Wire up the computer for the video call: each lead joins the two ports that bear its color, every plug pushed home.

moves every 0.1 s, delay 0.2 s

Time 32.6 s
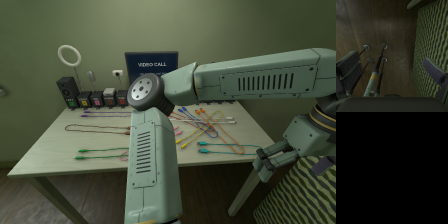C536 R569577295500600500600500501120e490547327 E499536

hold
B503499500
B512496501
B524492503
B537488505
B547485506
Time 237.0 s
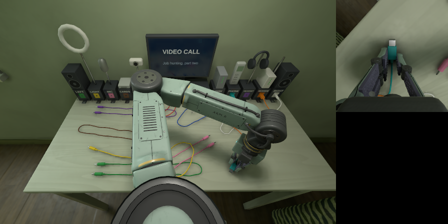C550 R567641302497600497423500564016e484575336 E500550

R500501500
hold
hold
R500492500500500500505
R499482501500498500500
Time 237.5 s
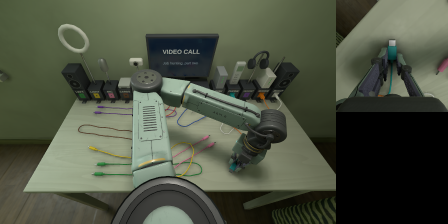C550 R567641302497600497423500564016e484575336 E500550

R498471506500486500500
R496466512500472500500e488479496
R493471521500463500500e481480494
R491481527499459500500e478484492
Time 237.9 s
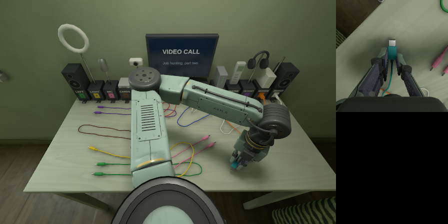C550 R566634302498600497418500558016e482572336 E500550

R491491529499458500500
R491495530500457500500
R491498528500458500500e483492493
R491500527500457500500
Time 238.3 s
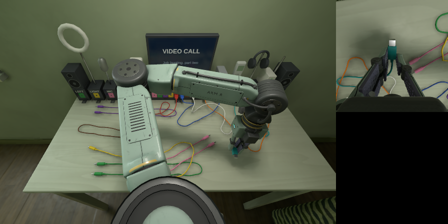C550 R563624313500600495400500503016e474565333 E500550

R491500525501458501500
R491500525501458501500e488492494
R492499525500457500500e490491494
R492499524500457500500e490491494
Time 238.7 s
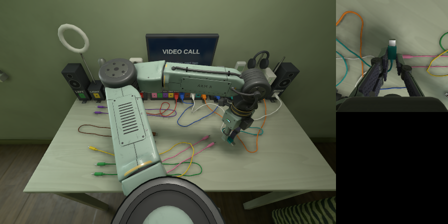C550 R559624324503600496417500444016e467563330 E500550

R492500524500457500500e492493495
R492500525500456500500e494491495
R492499525501456500500
R492499524501457500500
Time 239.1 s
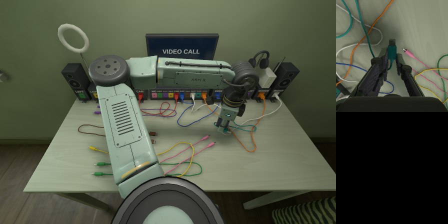C550 R555624335504600498467500406016e463559328 E500550

R492500525500457500500e498493497
R491500526500457500500e499491497
R491499526500458500500e501491498
R491499528500456500500e503492499
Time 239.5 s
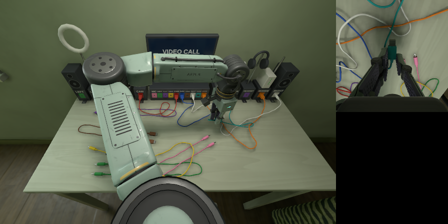C550 R552624346504600501531500405016e461556326 E500550

R490499529500456500500e503493499
R489499531501457500500e504494500
R488500534500457500500e505495501
R488502537500460500500e508497503
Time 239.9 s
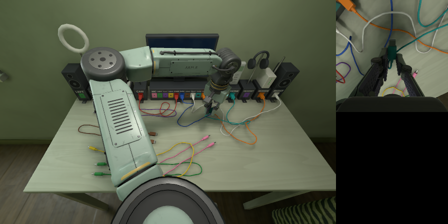C550 R548624357503600503581499441016e462553325 E500550

R488509540500469501500e508505505
R489516539501481501500e509511507
R493520526501492500500e506513506
R497519513e503510504
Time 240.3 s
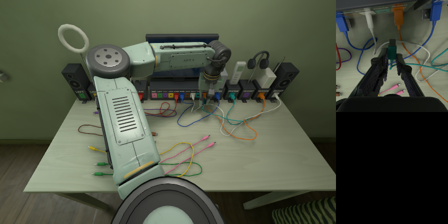C550 R543625373500600503600500494016e465553327 E500550

R500511504
hold
hold
R500500500
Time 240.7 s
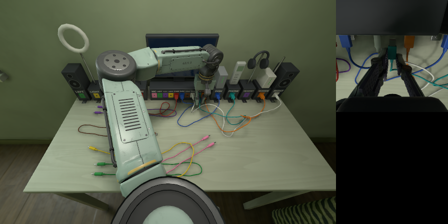C550 R541632381500600504600500501016e467557329 E500550

hold
R500500500500500500490
R500500502500501500500
R500500504500502501500
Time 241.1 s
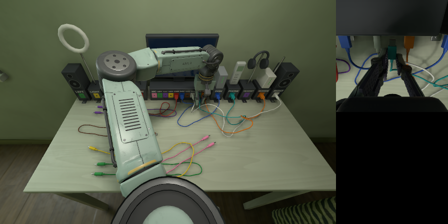C550 R541632381500600504600500501016e467557329 E500550

R500500505
R500500505
R500500505
R500500506
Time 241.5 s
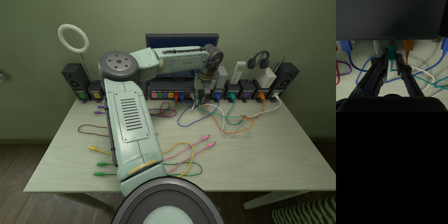C550 R541632382499600504600501499016e468557329 E500550

R500500506
R500500506
R500500507501500500500
R500500508502500500500
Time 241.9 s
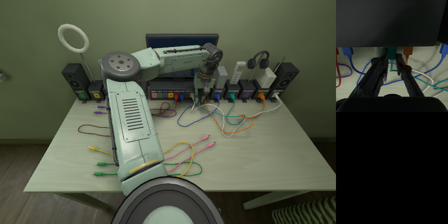C550 R541632384499600504600501499016e469558330 E500550

R500500508
R500500510
R500500511
R500500513503500499500
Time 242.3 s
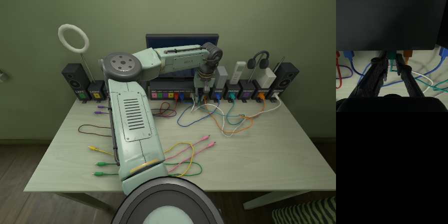C550 R541632386499600503600501499016e470559331 E500550

R500500514
R499500514
R499500516
R500501501500500500500
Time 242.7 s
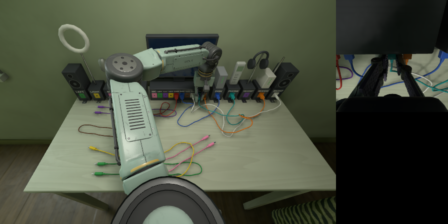C550 R541632387500600503600501499016e470560331 E500550

hold
hold
R500501501501500500500
hold
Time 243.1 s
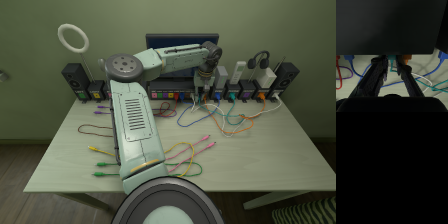C550 R541632386499600502600501499016e470560331 E500550

hold
R500501501500500500510
R500500501500500500505
R500494498
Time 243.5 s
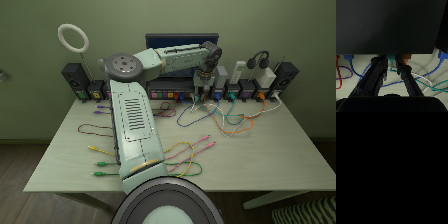C550 R541632387499600502600501499016e470560331 E500550

R498486494501500499522
R491477481501498499500e483481489
R479478472500494500500
R459487477500489500500
R441497488500486500500e455491472
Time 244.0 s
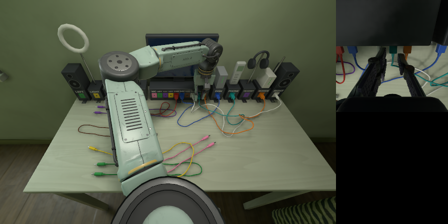C550 R540627383500600503600500501028e467556329 E500550

R431501494500482500500e454492468
R432501496500480500500e460494468
R433501497500479500500e464496468
R432501498500478500500e468497468
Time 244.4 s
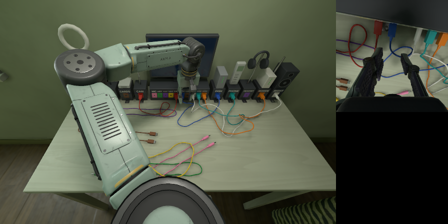C550 R518624376500600504598500520038e449551317 E500550

R432501498500477501500e472497469
R433501497500476501500e475497469
R432501497500475501500e478498470
R432501497500475501500e481498471
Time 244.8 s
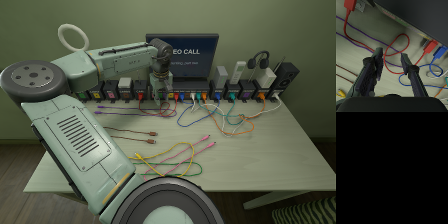C550 R489624375498600504586499551038e434549303 E500550

R434501497500476501500e484499474
R432501497500476501500e486500476
R432501497500478501500e489500479
R433502497501479501500e490503483
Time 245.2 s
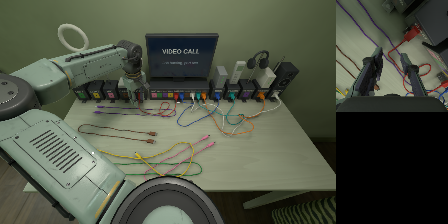C550 R460625374496600503562500578038e426549291 E500550

R433501498501480501500e492504486
R433501497500482501500e494505490
R437501497500485501500
R443501498500488501500
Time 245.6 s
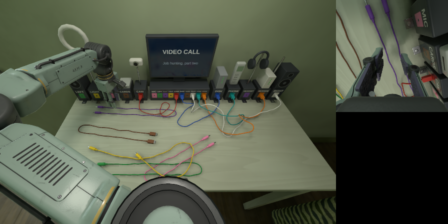C550 R431625373495600503534499594038e421550283 E500550

R458501498500492501500
R474501499500496501500
R489500500
R497500501
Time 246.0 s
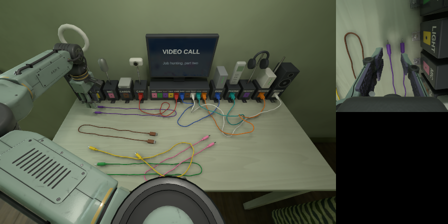C550 R407625372495600501517500599038e420554281 E500550

hold
hold
hold
hold
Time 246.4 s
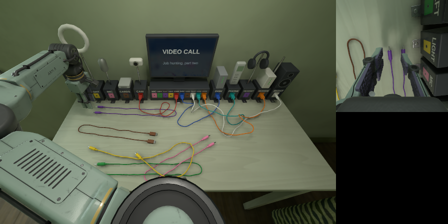C550 R404626372494600501516500599038e419555282 E500550

hold
R504505499500499500485e501496499
R509511497500497500500e500498499
R515520495500494500500
R517528494500492500500
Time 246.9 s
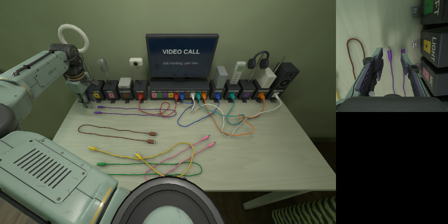C550 R405626371494600501515500599038e420554282 E500550

R513528496
R506522498500498500500
R501514499
R500509500500500500486
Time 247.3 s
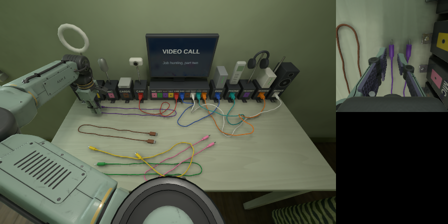C550 R411636370493600501507500600023e418557280 E500550

hold
hold
hold
R500501500
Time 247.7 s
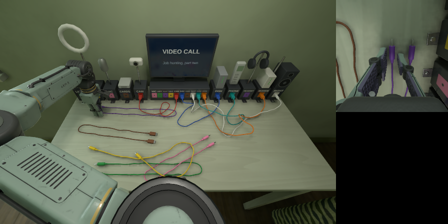C550 R412640369493600500506500600019e418559281 E500550

R500501500500500500496
R500499500
R500492500e501494500
R501482499e502487498
